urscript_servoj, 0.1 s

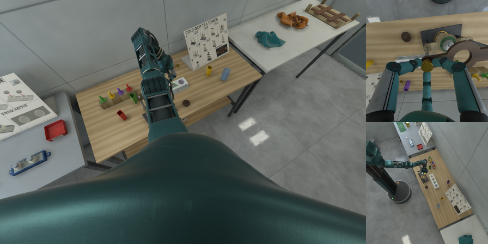R joints -20 61 39 -40 -112 -80, 623 131 292, 0 0 -100, 1 100 0, 26, tips 0 -21 152, 19 11 153, -18 10 152. Torso joints 770. Base. Camera 91 4 882, 43 2 -90, 6 -100 0
servoj([-0.3553, 1.0682, 0.6847, -0.7014, -1.9468, -1.4023])
rq_move(211)
set_thumb([0.000, -0.021, 0.152])
set_index([0.019, 0.011, 0.153])
set_middle([-0.018, 0.010, 0.152])
set_torso([0.770])
set_base([0.000, 0.000, 0.0000])

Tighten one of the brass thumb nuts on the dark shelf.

servoj([-0.3632, 1.0040, 0.8249, -0.7290, -1.9032, -1.5793])
rq_move(205)
set_thumb([0.000, -0.022, 0.152])
set_index([0.021, 0.012, 0.153])
set_middle([-0.020, 0.011, 0.152])
set_base([0.000, 0.000, 0.0001])
